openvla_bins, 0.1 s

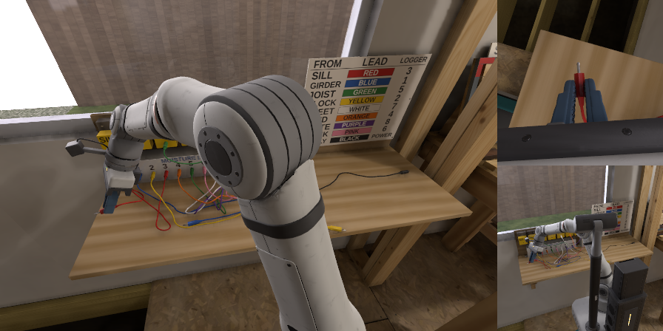R -345 100 545, -43 85 32, -52 -52 68, 11. Base. Head -9 38. Camera 512, 0 -79 -61

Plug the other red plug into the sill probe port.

123 118 130 128 157 151 0 128 128 128 128 128
